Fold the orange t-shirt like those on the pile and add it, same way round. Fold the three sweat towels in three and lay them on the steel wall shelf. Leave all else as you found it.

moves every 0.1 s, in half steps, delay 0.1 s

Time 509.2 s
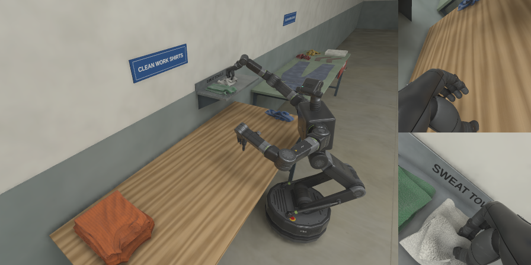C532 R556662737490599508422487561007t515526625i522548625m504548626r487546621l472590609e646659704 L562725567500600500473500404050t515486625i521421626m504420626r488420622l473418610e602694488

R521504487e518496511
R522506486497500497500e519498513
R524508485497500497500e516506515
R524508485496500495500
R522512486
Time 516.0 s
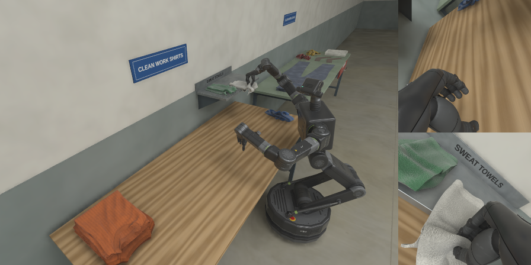C532 R595666709491599507422489562007t515526625i522548625m504548626r487554623l472591609e674668720 L562725567500600500473500404050t515486625i521421626m504420626r488420622l473418610e602694488

hold
Rr501504501
Rr501504501
hold
R502498499499500498500r501503500
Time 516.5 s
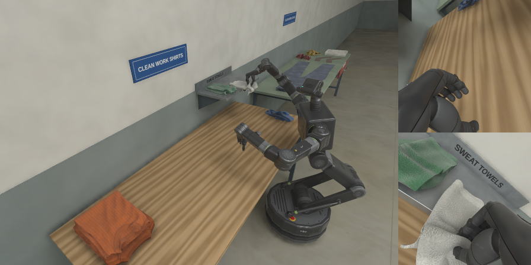C532 R595666709491599507422489562007t515526625i522548625m504548626r488560625l472591609e674668720 L562725567500600500473500404050t515486625i521421626m504420626r488420622l473418610e602694488

R502500499497500497500r501503500
R502504499498500494500r501503500
R502506499496500493500r500504501
R502508499495500494500r500504501
R500508500495500494500r500504501
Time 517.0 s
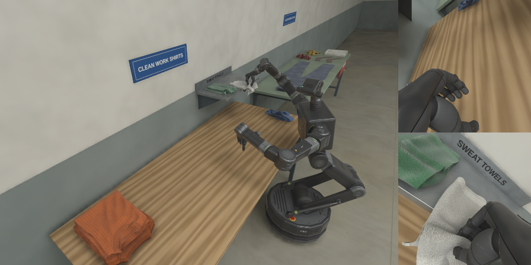C532 R595668709496600504422494562006t515526625i522547625m504548626r489564625l472591609e673668720 L562725567500600500473500404050t515486625i521421626m504420626r488420622l473418610e602694488

R500506500495500494500r500503500
R502504499495500494500r500503500
R502502499r500503500
Rr500504500
hold
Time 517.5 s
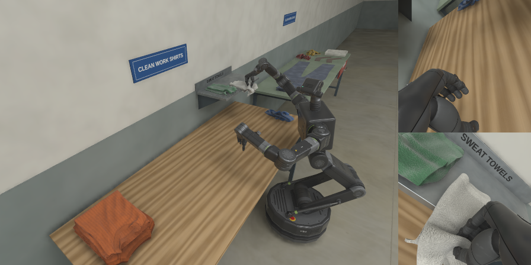C532 R595669709500600500422500562006t515526625i522547625m504548626r489568625l472591609e672668720 L563725567500600500473500404050t515486625i521421626m504420626r488420622l473418610e602694488

Rr500504500
Rr500505501
hold
Rr499505501
hold
R502494499501500502500
R503488500503500503500
R504484499504500505500
R503484497504500505500r500504500
R503486497r500504500
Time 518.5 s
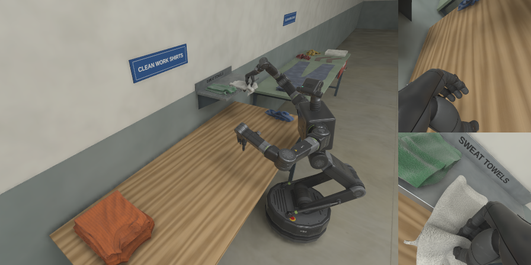C532 R595668709497600502422497562006t515526625i522547625m504548626r489572626l472591609e672667720 L562725567500600500473500404050t515486625i521421626m504420626r488420622l473418610e602694488

R502488499503498503500r500504500
Rr500504500
Rr500504500
R503498497r500504500
Rr500504500
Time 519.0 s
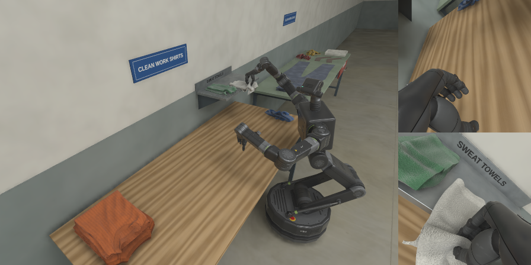C532 R595666709496600504421494562006t515526625i522547625m504548626r489579626l472591609e673667719 L562725567500600500473500404050t515486625i521421626m504420626r488420622l473418610e602694488

Rr500504500
Rr500504500
Rr500502499
Rr500503499
Rr500504500
Rr500505500
Rr500505500
hold
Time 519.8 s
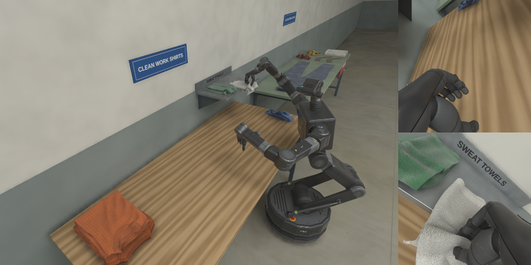C532 R595666709496600504421494562006t515526625i522547625m504548626r489586625l472591609e673667719 L562725567500600500473500404050t515486625i521421626m504420626r488420622l473418610e602694488

Rr500503499
Rr500503499
Rr500503499
Rr499504499
Rr499505499
hold
Rr500505499
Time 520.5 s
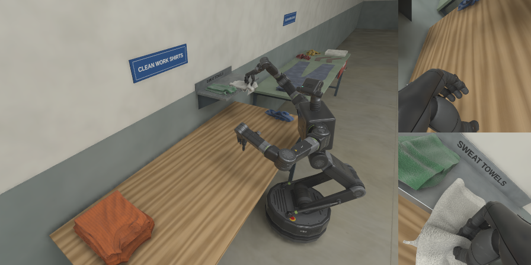C532 R595666709496600504421494562006t515526625i522547625m504548626r488592624l472591609e673667719 L562725567500600500473500404050t515486625i521421626m504420626r488420622l473418610e602694488

Rr500505499
R502500499499500498500r500505499
R502502499r500505499
R503506497497500497500r500504499
R503510497496500495500
